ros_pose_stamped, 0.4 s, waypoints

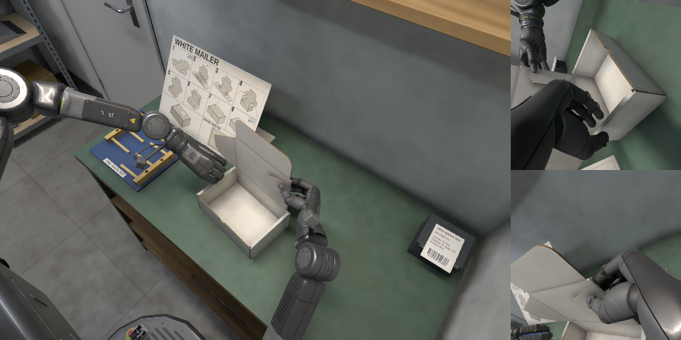R 612 -126 195, 13 96 -25, 99 -14 0, 0, tips 16 41 122, 21 55 125, 5 56 124, -12 58 120, -27 57 109. L 561 85 108, 45 -7 -89, 13 99 -1, 16, tips 15 -29 124, 21 -62 125, 3 -58 125, -13 -54 120, -28 -58 109. Base. Camera 221 -351 862, 46 38 -81, 63 -77 0
right_pose: {position: {x: 0.6116, y: -0.1257, z: 0.1949}, orientation: {x: -0.597, y: -0.520, z: -0.460, w: 0.402}}
right_gripper: {position: 0.0003}
right_thumb: {thumb_x: 0.0159, thumb_y: 0.0405, thumb_z: 0.1223}
right_index: {index_x: 0.0208, index_y: 0.0554, index_z: 0.1250}
right_middle: {middle_x: 0.0051, middle_y: 0.0562, middle_z: 0.1238}
right_ring: {ring_x: -0.0123, ring_y: 0.0575, ring_z: 0.1201}
right_little: {little_x: -0.0269, little_y: 0.0568, little_z: 0.1090}
left_pose: {position: {x: 0.5607, y: 0.0854, z: 0.1076}, orientation: {x: 0.061, y: 0.970, z: -0.022, w: 0.236}}
left_gripper: {position: 0.0163}
left_thumb: {thumb_x: 0.0151, thumb_y: -0.0290, thumb_z: 0.1238}
left_index: {index_x: 0.0214, index_y: -0.0624, index_z: 0.1249}
left_middle: {middle_x: 0.0029, middle_y: -0.0582, middle_z: 0.1254}
left_ring: {ring_x: -0.0125, ring_y: -0.0541, ring_z: 0.1204}
left_little: {little_x: -0.0279, little_y: -0.0579, little_z: 0.1093}
base: {forward: 0.0000, left: 0.0000, turn_left: 0.000}

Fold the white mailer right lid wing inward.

right_pose: {position: {x: 0.6113, y: -0.1245, z: 0.1933}, orientation: {x: -0.599, y: -0.519, z: -0.458, w: 0.402}}
right_gripper: {position: 0.0000}
right_thumb: {thumb_x: 0.0181, thumb_y: 0.0658, thumb_z: 0.1095}
right_index: {index_x: 0.0200, index_y: 0.0345, index_z: 0.1146}
right_middle: {middle_x: 0.0051, middle_y: 0.0462, middle_z: 0.1178}
right_ring: {ring_x: -0.0122, ring_y: 0.0562, ring_z: 0.1195}
right_little: {little_x: -0.0279, little_y: 0.0558, little_z: 0.1089}
left_pose: {position: {x: 0.5159, y: 0.1579, z: 0.1385}, orientation: {x: -0.171, y: 0.927, z: -0.111, w: 0.315}}
left_gripper: {position: 0.0363}
left_thumb: {thumb_x: 0.0151, thumb_y: -0.0210, thumb_z: 0.1248}
left_index: {index_x: 0.0214, index_y: -0.0715, index_z: 0.1260}
left_middle: {middle_x: 0.0039, middle_y: -0.0721, middle_z: 0.1253}
left_ring: {ring_x: -0.0120, ring_y: -0.0726, ring_z: 0.1219}
left_little: {little_x: -0.0279, little_y: -0.0746, little_z: 0.1093}
